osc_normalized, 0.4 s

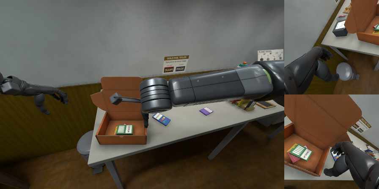R 470 -20 126, 2 0 -100, 100 -5 2, 67, tips 15 5 124, 21 88 125, 4 88 125, -13 89 122, -27 89 109. L 522 403 144, 0 0 -100, -91 41 0, 64, tips 15 -7 124, 21 -86 126, 4 -86 125, -13 -87 122, -26 -82 111. Base. Camera 181 1 448, 82 -1 -57, -1 -100 0

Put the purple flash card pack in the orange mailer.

[0.124, -0.595, 0.028, 0.001, 0.002, 0.076, -0.40, 0.000, 0.000, 0.000, 0.000, 0.000, 0.000, 0.000, 0.000, 0.000, 0.000, 0.000, 0.000, 0.000, 0.000, 0.000, -0.002, 0.000, 0.001, 0.000, 0.000, 0.000, -0.34, 0.000, 0.000, 0.000, 0.000, 0.000, 0.000, 0.000, 0.000, 0.000, 0.000, 0.000, 0.000, 0.000, 0.000, 0.000, 0.000, 0.000, 0.000]
